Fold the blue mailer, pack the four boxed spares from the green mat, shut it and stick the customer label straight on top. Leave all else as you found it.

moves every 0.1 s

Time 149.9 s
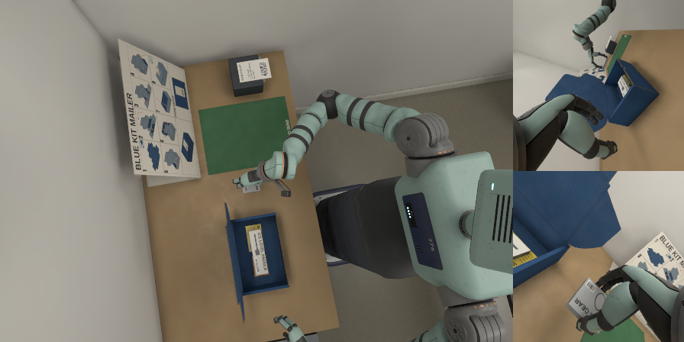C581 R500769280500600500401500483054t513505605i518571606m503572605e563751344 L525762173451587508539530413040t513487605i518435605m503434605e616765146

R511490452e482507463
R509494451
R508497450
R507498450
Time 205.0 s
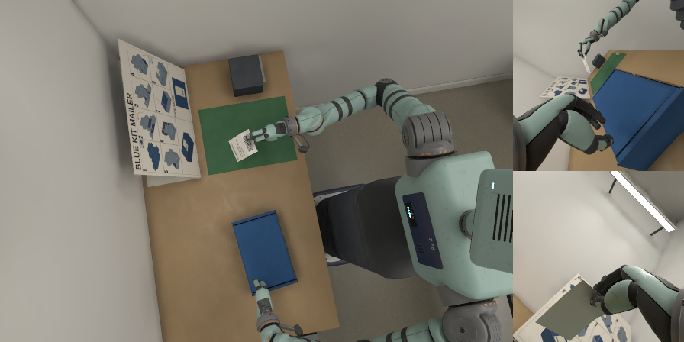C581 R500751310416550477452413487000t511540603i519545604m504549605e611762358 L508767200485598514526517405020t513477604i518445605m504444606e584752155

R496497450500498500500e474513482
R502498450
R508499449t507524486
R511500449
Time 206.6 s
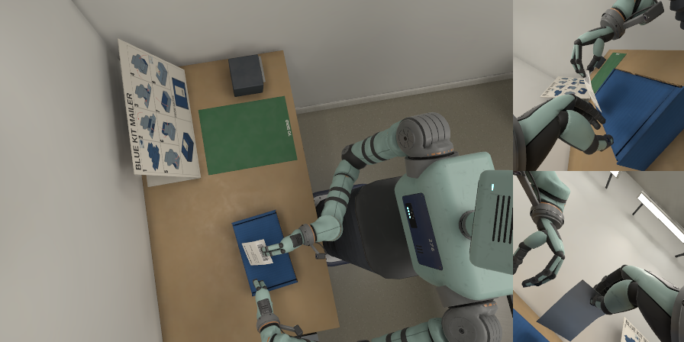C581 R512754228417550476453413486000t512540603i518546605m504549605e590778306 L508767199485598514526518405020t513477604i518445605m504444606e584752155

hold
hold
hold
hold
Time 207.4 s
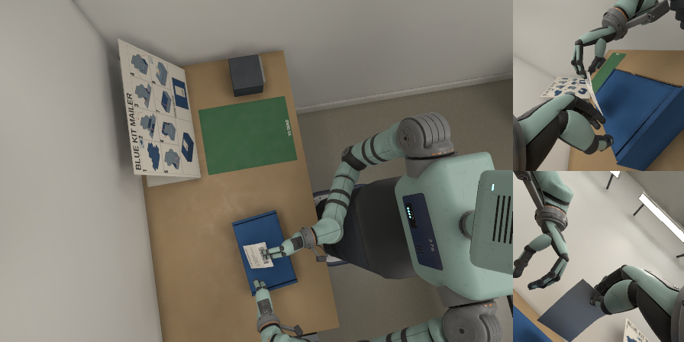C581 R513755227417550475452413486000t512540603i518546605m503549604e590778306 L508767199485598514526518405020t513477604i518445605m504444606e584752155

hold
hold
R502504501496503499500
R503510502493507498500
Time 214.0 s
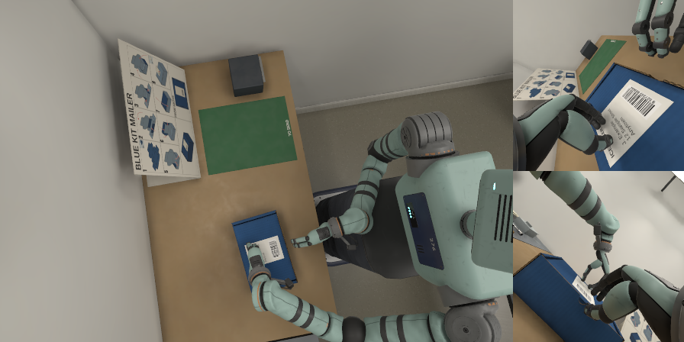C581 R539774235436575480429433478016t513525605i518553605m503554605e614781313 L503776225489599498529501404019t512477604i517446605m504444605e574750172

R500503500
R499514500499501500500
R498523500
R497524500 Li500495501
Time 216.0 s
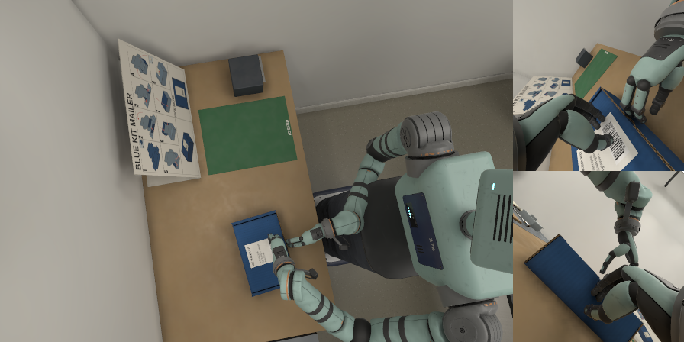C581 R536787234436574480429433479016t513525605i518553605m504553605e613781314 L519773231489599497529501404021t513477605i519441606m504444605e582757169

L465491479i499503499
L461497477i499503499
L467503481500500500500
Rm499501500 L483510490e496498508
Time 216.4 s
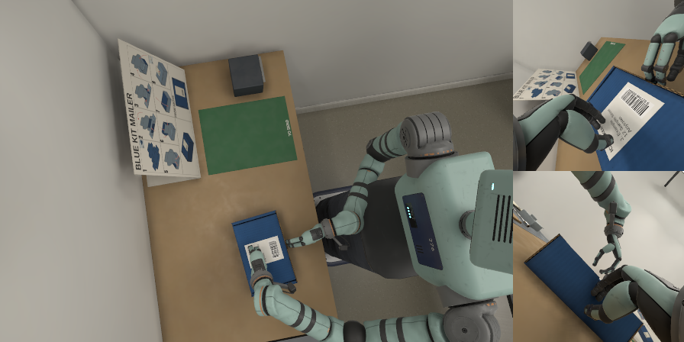C581 R536787234436574480429433479016t513525605i518553605m504554605e613781314 L504774222491600498529501404020t513477605i518444605m504444605e575750169

L498512498
L508507503
L514504504
Rm500499500 L521504506
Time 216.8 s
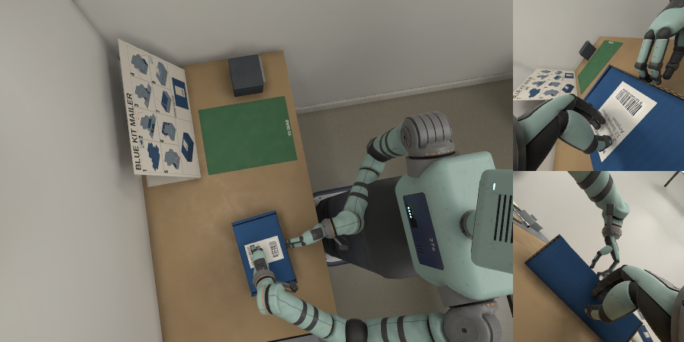C581 R536787234436574480429433479017t513525605i518553605m503555605e613781314 L507776223489599497529501404019t510477604i517445605m504444605e577752170

L526504507
L528504508t503501500
L528504508t504501500
L526504507t505501500i501498501
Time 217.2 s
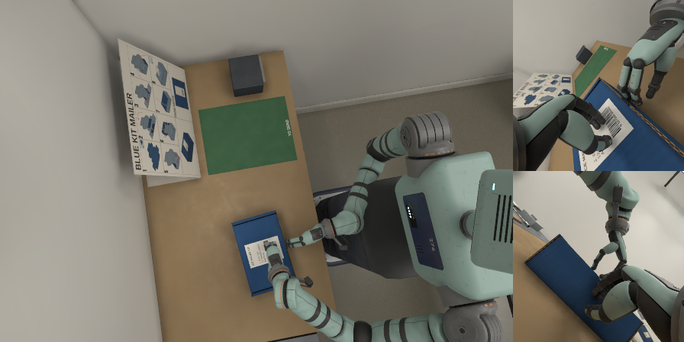C581 R536787234436574480429433479016t513525605i518553605m503554605e613781314 L518776226489599497529501404019t511477604i517446605m504444605e583757167

L521503506
hold
L504503501i501497501
hold
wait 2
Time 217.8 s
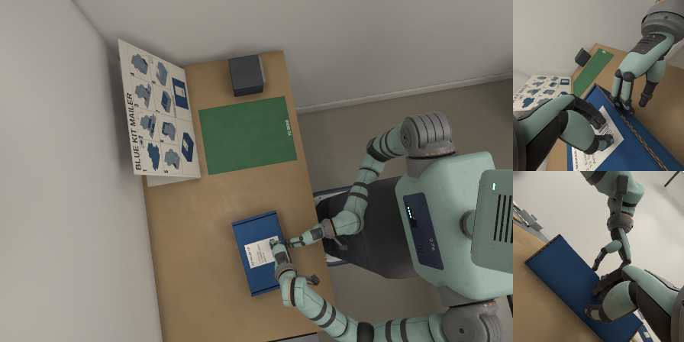C581 R536787234436574480429433479016t513525605i518553605m503553605e613781314 L522776228490599498529501404019t514477604i518446605m504444605e585759166

Lt501501501i500496502
hold
R500499501 Li500496501
Li500495501
Lt500501500
hold
R501498501t500499500i500502500m500502500 L502503500i501494501m500499500
R503496509500499501500t500493500i500507500m500507500 L502496499t500508500i501487500m500494500
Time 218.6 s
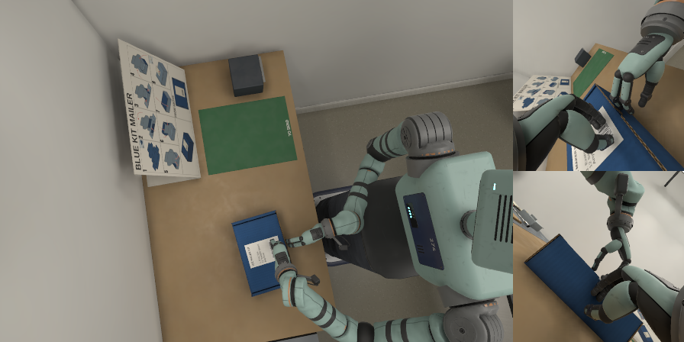C581 R536787234436574480429433479017t513525605i518554605m503554605e613781314 L522776227490599498529501404019t514477605i517445606m504444605e585759166

R504494520500498501500t500488500i500513500m500513500 L502487496500500500500t499515500i501480499m500488500e497497497
R501492533500495501500t500485500i500515500m500515500 L503479486501500501500t499514500i500484499m500487500e500495489
R496491542500492502500 L505478474502501501500i500494500e505493479
R492491547499490502500i500505500 L506479464504501501500t500503500i499501500e509493473
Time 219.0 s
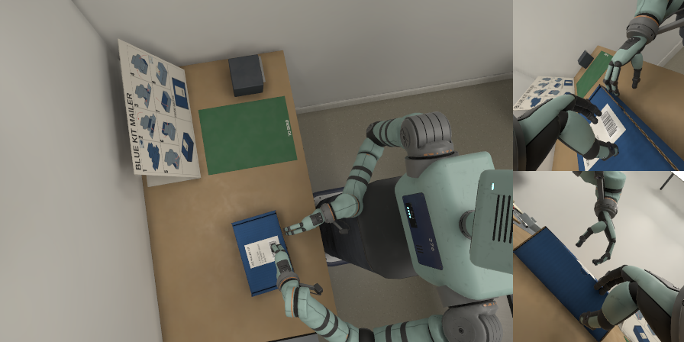C581 R535784248436573476432432473046t513510605i518569605m503569605e612777331 L523769221489599500528503404050t513491605i518426605m504431605e586757160

R490491548499489502500 L506480457504500501500e513493470
R487490547499489502500 L506481455504500501500i500502500e514492471
R485489547499488502500 L506481455504501501500e515490472
R484489547499487502500 L506481455504501501500e515489474
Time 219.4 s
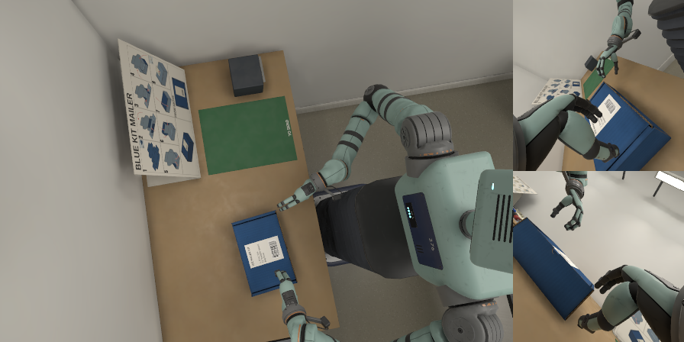C581 R530780268440571463439430463050t513508605i518570605m503571605e606762358 L525761202487599506528510404050t513492605i518429605m504430605e592753147

R484488545499488502500 L506481455504501501500e514488475
R489492530500492502500 L506481455504501500500e514488477
R497497510500497501500 L506481456504500500500
L504487470503500501500
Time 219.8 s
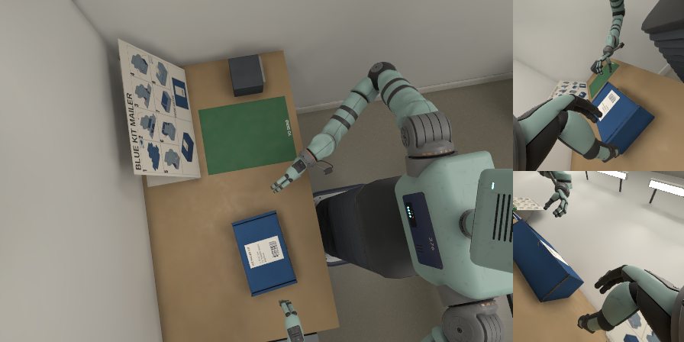C581 R525777281444570455446428456050t513508605i518570605m503571605e607751368 L528753182485598513527517405050t513492605i518429605m504430605e599748137

R501499499 L502495489
hold
L501499501
hold
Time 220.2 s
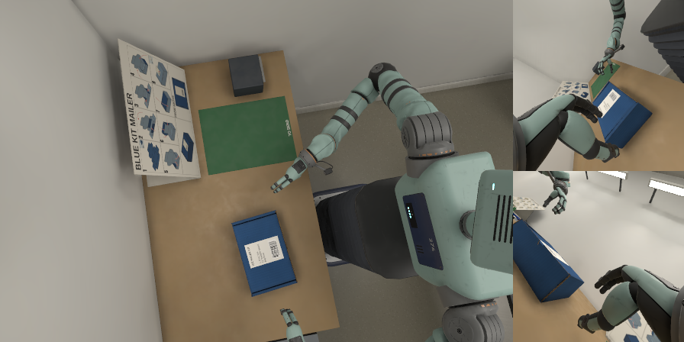C581 R525777281444570455446428456050t513508605i518570605m503571605e607751368 L528752179485598514526518405050t513492605i518429605m504430605e600747136

hold
hold
hold
hold
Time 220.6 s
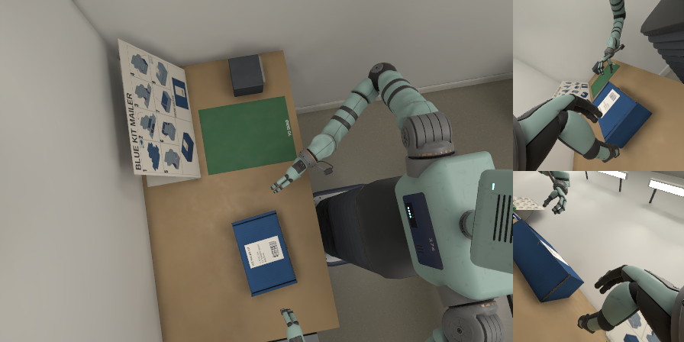C581 R525777281444570455446428456050t513508605i518570605m503571605e607751367 L528752179485598514526518405050t513492605i518429605m504430605e600747136

hold
hold
hold
hold
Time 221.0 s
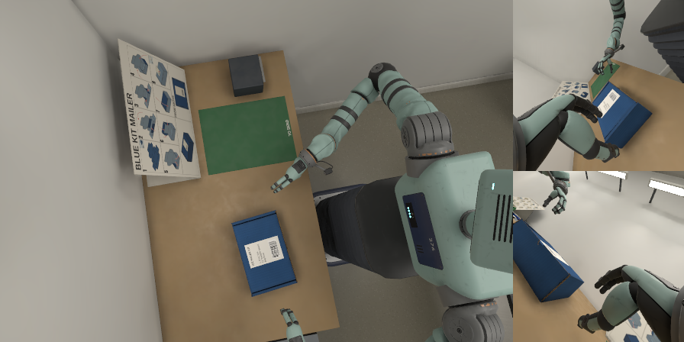C581 R525777281444570455446428456050t513508605i518570605m503571605e607751367 L528752179485598514526518405050t513492605i518429605m504430605e600747136

hold
hold
hold
hold
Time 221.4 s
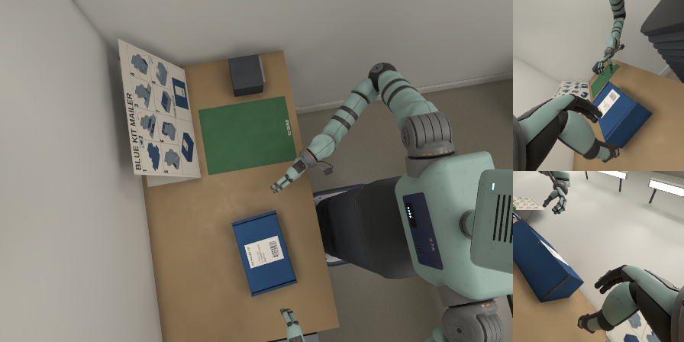C581 R525777281444570455446428456050t513508605i518570605m503571605e607751367 L528752179485598514526518405050t513492605i518429605m504430605e600747136

done
